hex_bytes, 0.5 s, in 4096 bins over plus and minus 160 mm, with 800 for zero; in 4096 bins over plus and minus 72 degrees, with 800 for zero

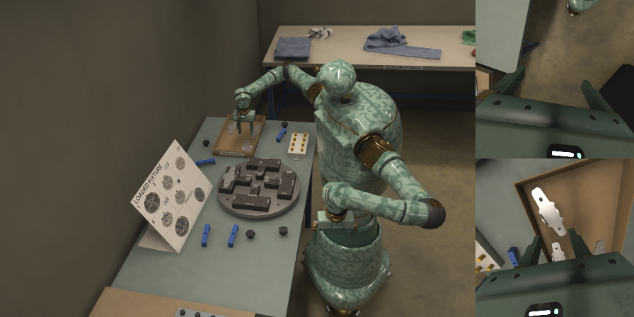R -67 1208 1812, 1 100 1, -96 1 26, 53. L 224 1081 925, 0 100 0, 100 0 -7, 110. Base. Camera 2126, -6 61 79, 100 9 0

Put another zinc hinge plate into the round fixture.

27281D8D680180580CBE0800800800800800800000800800800
